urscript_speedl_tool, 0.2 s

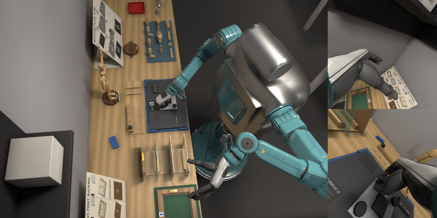R 27 1537 780, 0 100 0, -96 0 -30, 10, tips 19 29 125, 17 62 126, 7 45 69. L 119 983 224, -87 49 4, -1 -11 99, 96, tips 15 12 123, 21 -106 124, 4 -106 125. Base. Camera 1591, 2 90 44, 100 -3 0

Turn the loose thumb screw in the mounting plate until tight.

speedl(in_tool([0.000, 0.000, 0.000, 0.00, 0.00, 0.00]), a=5) # right
rq_move(218) # right
set_thumb([-0.021, -0.095, 0.023]) # right
set_index([-0.015, 0.097, 0.021]) # right
set_middle([0.000, 0.000, 0.000]) # right
speedl(in_tool([0.000, 0.000, 0.000, 0.00, 0.00, 0.00]), a=5) # left
rq_move(0) # left
set_thumb([0.000, 0.000, 0.000]) # left
set_index([0.000, 0.000, 0.000]) # left
set_middle([0.000, 0.000, 0.000]) # left
set_base([0.000, 0.000, 0.00])
